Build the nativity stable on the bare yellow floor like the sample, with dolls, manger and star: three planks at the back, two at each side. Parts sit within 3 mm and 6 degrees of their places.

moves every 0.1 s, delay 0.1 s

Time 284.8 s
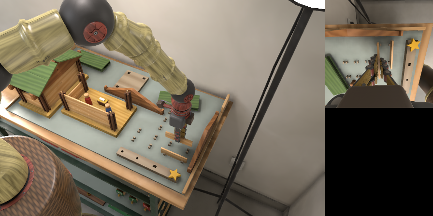C551 R518732402501600501460502408005e462583370

R466444518499476500500
R459452522499472501500
R455466524499469501500
R455478524500468501500
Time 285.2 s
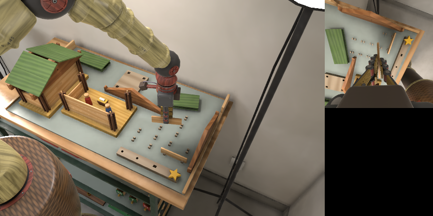C551 R504711410501600500493501400005e447566369

R455489523500468502500
R456493523500468502500
R455495523500468501500
R455495523500469501500
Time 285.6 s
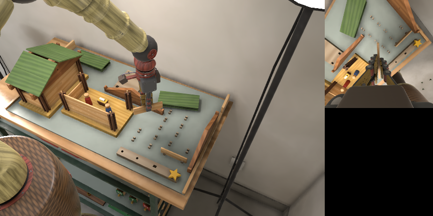C551 R486707420500600500538500407005e435560372

R455495523500469501500
R457495522501469501500
R461496520501472501500
R466498517501475501500
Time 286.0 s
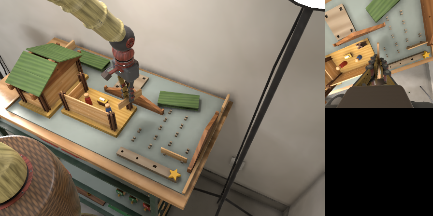C551 R468705429501600500574500432005e426557376

R473504513500480501500
R480510510500485501500
R488514506500491501500
R494515502501496500500
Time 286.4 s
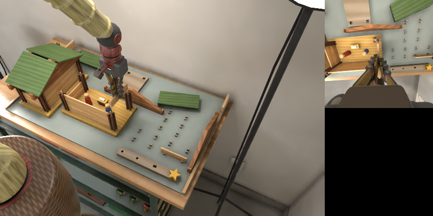C551 R458708435500600500589500454005e421557380

R498511499501498500500
R499506498
hold
hold
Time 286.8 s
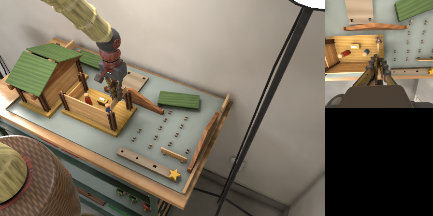C551 R457713436500600500590500456005e422560382

hold
R500499499
hold
R501499497
hold
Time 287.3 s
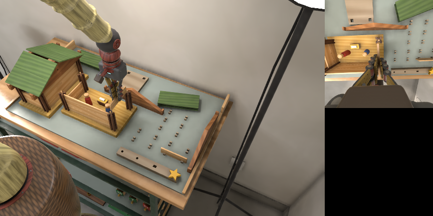C551 R457713436500600500590500456005e422560383

hold
hold
R501500498
R502502498
R501502497501501500500
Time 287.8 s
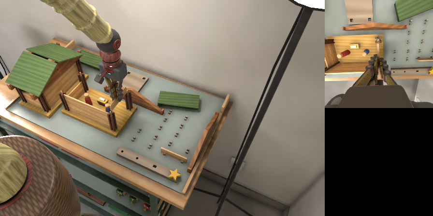C551 R457713435500600500590500456005e422560382

R501501498
R500499498
hold
hold
